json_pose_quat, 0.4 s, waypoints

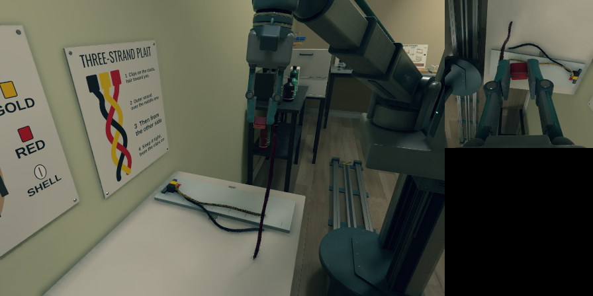R 413 629 1127, 5 13 -99, 97 23 8, 21. Base. Camera 314 1060 1271, 34 -83 -43, -93 -37 -2
{"arm": {"position": [0.413, 0.629, 1.127], "rotation": [0.022, -0.618, -0.783, -0.067], "gripper": 0.021}, "base": [0.000, 0.000, 0.000]}

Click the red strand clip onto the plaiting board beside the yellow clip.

{"arm": {"position": [0.344, 0.479, 1.165], "rotation": [0.111, -0.630, -0.755, -0.144], "gripper": 0.000}}
